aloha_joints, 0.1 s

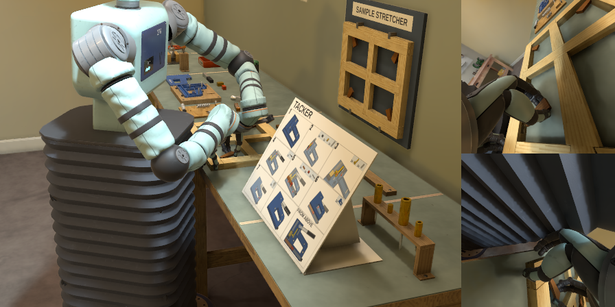R joints 38 15 -67 103 92 -89 -59, 217 87 16, 16 28 -95, -92 38 -5, 38, tips 13 14 105, 18 65 105, 3 65 105. L joints 46 46 -72 110 131 -137 -84, 261 209 17, -4 0 -100, 85 -52 -3, 16, tips 13 -24 104, 17 -53 105, 4 -52 105. Torso joints 281. Base. Camera 642 -1434 693, -21 90 -37, 97 23 0
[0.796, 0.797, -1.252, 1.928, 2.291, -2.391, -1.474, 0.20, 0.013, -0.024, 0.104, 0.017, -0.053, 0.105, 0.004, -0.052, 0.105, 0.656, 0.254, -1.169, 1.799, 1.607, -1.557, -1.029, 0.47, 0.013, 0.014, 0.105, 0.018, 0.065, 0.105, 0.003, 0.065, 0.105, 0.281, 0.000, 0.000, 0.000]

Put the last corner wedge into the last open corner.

[0.805, 0.786, -1.264, 1.923, 2.290, -2.386, -1.453, 0.01, 0.014, -0.039, 0.099, 0.017, -0.043, 0.101, 0.004, -0.047, 0.103, 0.656, 0.255, -1.169, 1.800, 1.608, -1.557, -1.029, 0.48, 0.013, 0.013, 0.105, 0.018, 0.065, 0.105, 0.003, 0.065, 0.105, 0.281, 0.000, 0.000, 0.000]
